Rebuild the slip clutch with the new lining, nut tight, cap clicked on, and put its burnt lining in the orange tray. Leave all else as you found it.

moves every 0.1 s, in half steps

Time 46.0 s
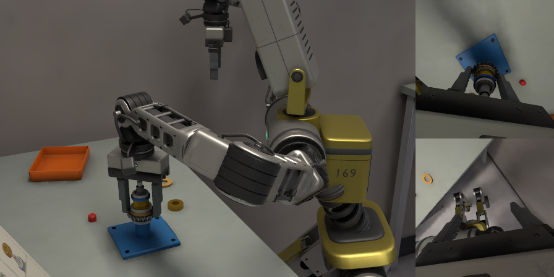C522 R506596609500600500509500600110e558563654 L466636488500600500405500531057e514588435

L500480500
L500460500
L502444501
L500434500
L499432502
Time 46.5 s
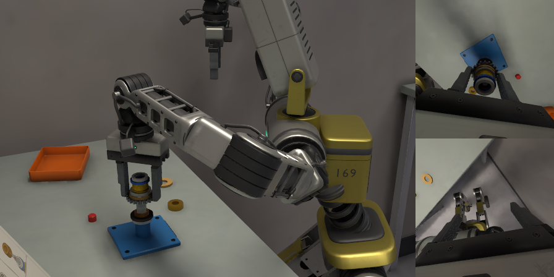C522 R506596609500600500509500600110e558563654 L466625488500600500405500531057e514585437

L499436502e502470517
L499448506e502472517
L495466520
L489482535
L484498556
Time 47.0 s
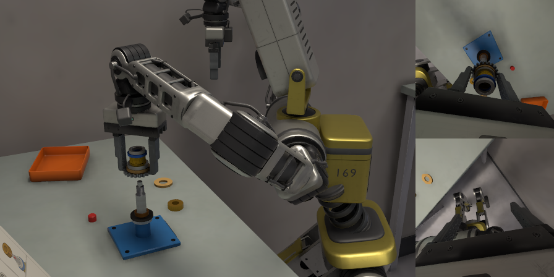C522 R506596609500600500509500600110e558563654 L465613492500600500405500531057e513578442

L480508571
L478518579
L477528581e464480555
L481542574
L482554564
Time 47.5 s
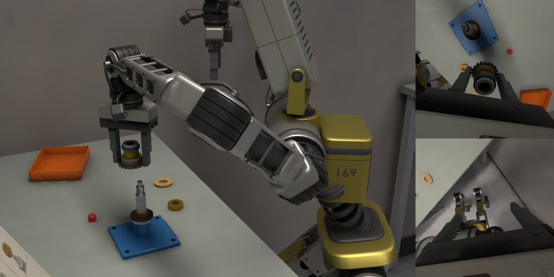C522 R506596609500600500509500600110e558563654 L459619512501600500405501531057e502573456

L486570549
L489580535
L493584524e475520511
L497582514e480518507
L499572506
